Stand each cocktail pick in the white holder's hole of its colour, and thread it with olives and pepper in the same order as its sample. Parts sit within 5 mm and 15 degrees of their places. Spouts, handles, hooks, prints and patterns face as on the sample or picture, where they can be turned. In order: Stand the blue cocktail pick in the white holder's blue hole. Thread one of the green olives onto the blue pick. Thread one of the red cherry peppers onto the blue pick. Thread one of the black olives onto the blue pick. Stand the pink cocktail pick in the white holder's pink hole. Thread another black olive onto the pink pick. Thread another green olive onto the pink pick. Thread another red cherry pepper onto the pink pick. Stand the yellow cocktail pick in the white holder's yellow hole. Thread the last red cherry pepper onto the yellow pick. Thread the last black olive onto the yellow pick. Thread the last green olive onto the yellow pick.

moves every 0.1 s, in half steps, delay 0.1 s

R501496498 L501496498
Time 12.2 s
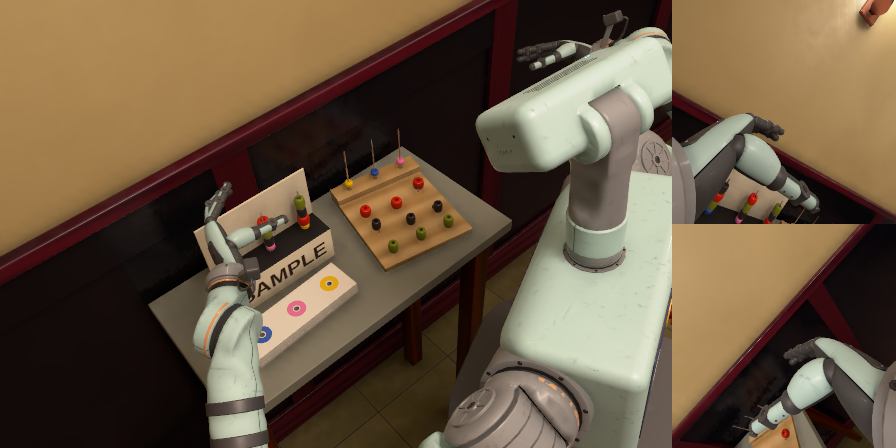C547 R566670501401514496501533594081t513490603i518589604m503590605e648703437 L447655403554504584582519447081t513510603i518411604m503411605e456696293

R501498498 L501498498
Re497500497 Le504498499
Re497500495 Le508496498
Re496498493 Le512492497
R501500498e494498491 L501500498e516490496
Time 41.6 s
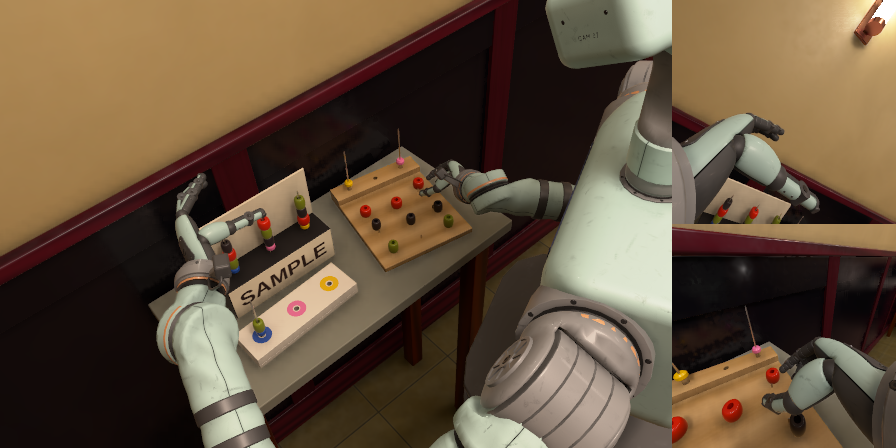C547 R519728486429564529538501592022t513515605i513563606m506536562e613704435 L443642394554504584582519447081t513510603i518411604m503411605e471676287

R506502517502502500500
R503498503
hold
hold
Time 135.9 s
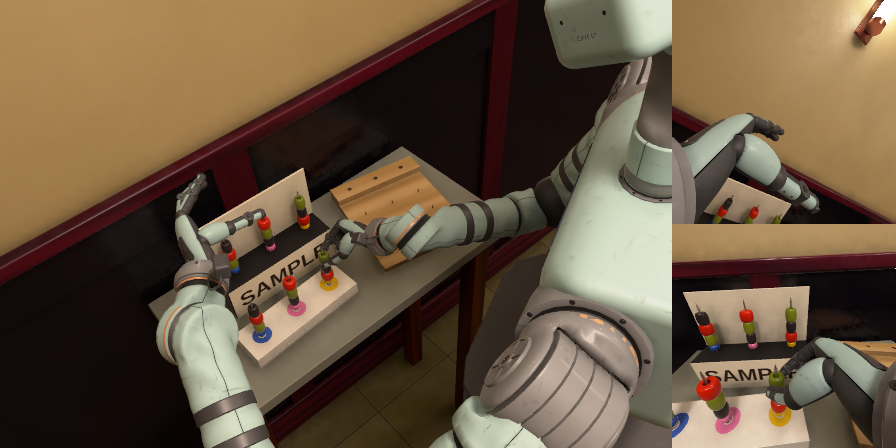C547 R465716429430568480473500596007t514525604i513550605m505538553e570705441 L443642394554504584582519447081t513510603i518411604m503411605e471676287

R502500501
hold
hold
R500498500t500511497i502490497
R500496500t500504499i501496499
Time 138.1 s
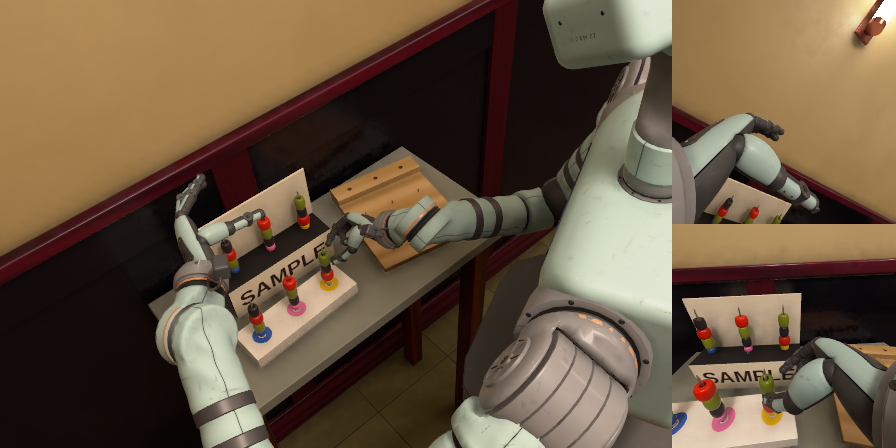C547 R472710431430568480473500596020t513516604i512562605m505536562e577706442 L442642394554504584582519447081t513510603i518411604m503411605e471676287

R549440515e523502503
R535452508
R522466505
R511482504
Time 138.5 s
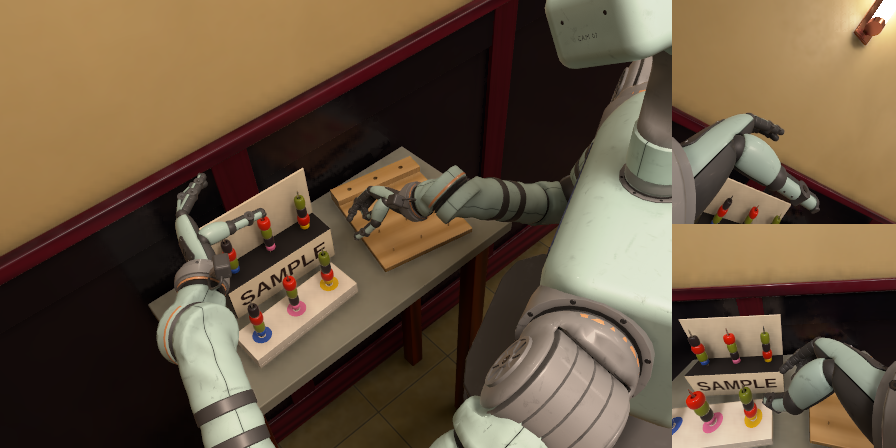C547 R481699434430568480473500596020t513516604i512562605m505536562e580706442 L443642394554504584582519447081t513510603i518411604m503411605e471676287

hold
hold
hold
hold
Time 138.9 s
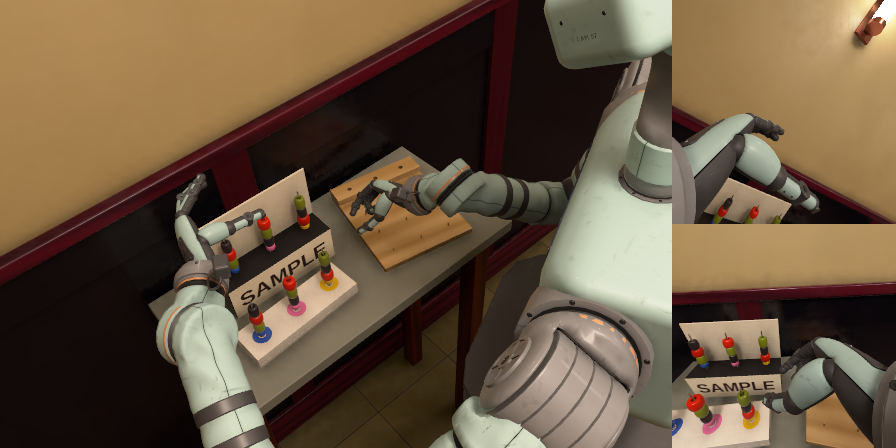C547 R482698434430568480473500596020t513516604i512562605m505536562e580706442 L443642394554504584582519447081t513510603i518411604m503411605e471676287

hold
hold
hold
hold
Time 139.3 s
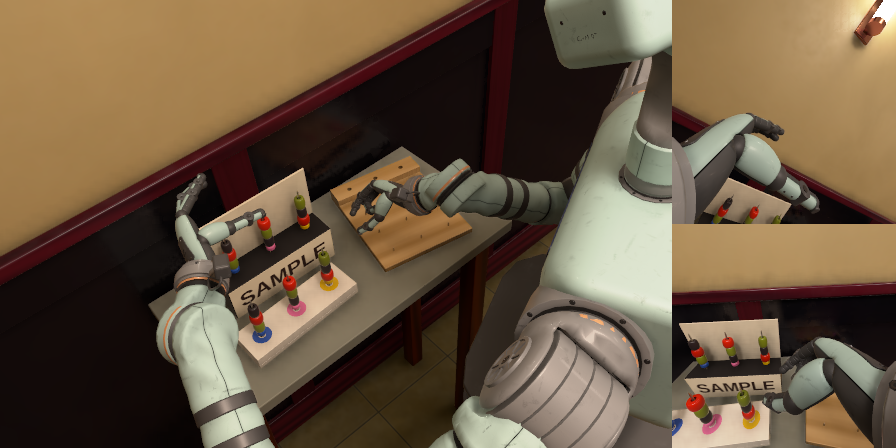C547 R482698434430568480473500596020t513516604i512562605m505536562e580706442 L443642394554504584582519447081t513510603i518411604m503411605e471676287

hold
hold
hold
hold
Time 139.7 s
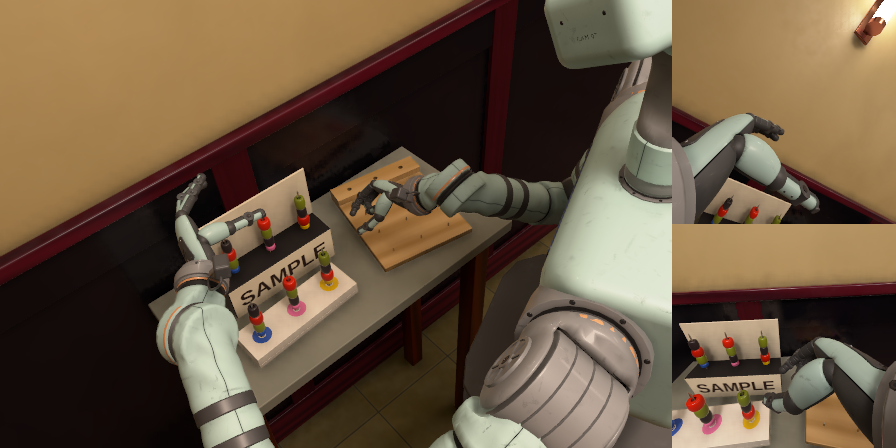C547 R482698434430568480473500596020t513516604i512562605m505536562e580706442 L443642394554504584582519447081t513510603i518411604m503411605e471676287

done
